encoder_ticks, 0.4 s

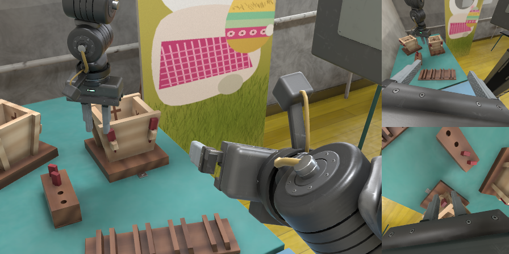R joints 101 35 -125 91 -67 4 -94, 555 -353 164, 1 -12 -99, 85 -51 8, 28. L joints 64 47 -55 104 -59 36 -142, 480 129 340, -19 -91 -38, -92 30 -25, 110. Torso joints 779. Base. Camera 719 486 617, -37 -79 -48, -90 43 0
3201,2446,630,3085,1284,2094,981,28,2781,2586,1418,3232,1375,2459,428,110,779,0,0,2048

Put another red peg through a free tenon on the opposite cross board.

3108,2384,669,2816,1353,2182,1007,28,2781,2585,1418,3231,1375,2460,427,110,779,0,0,2048
